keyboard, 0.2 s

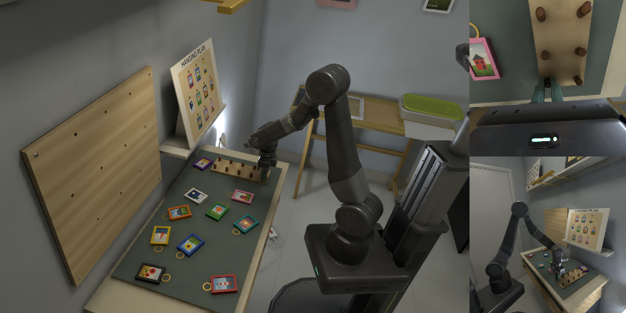R 176 912 1108, 0 100 0, 31 0 95, 11. Base. Camera 953, 3 59 81, 100 -6 0

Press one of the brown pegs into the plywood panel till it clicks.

> r5 x11
